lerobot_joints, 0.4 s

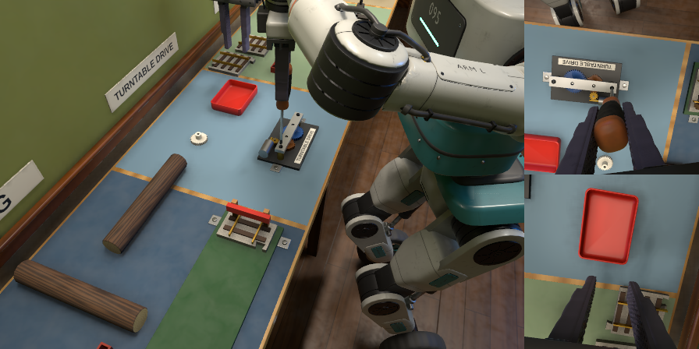R joints 85 53 -74 90 87 -102 -30, 500 -320 929, 0 0 -100, 92 -40 0, 40. L joints 106 11 -87 92 107 -96 -105, 400 -13 1000, 0 0 -100, 15 99 0, 29. Torso joints 312. Base. Camera 450 640 1455, -1 -68 -73, -100 3 -2
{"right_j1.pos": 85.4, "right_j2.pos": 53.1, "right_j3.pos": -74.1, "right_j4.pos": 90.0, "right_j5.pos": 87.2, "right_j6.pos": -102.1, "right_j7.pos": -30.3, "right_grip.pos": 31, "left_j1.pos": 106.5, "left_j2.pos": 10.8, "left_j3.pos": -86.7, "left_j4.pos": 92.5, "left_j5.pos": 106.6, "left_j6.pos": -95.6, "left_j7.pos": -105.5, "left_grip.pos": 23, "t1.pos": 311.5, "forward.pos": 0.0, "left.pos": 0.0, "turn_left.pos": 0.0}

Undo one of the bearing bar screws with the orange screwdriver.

{"right_j1.pos": 85.3, "right_j2.pos": 53.1, "right_j3.pos": -74.2, "right_j4.pos": 90.0, "right_j5.pos": 87.1, "right_j6.pos": -101.9, "right_j7.pos": -30.4, "right_grip.pos": 31, "left_j1.pos": 105.3, "left_j2.pos": 10.8, "left_j3.pos": -87.3, "left_j4.pos": 93.2, "left_j5.pos": 105.5, "left_j6.pos": -94.8, "left_j7.pos": -110.0, "left_grip.pos": 0, "t1.pos": 312.6, "forward.pos": -0.1, "left.pos": 0.0, "turn_left.pos": 0.0}
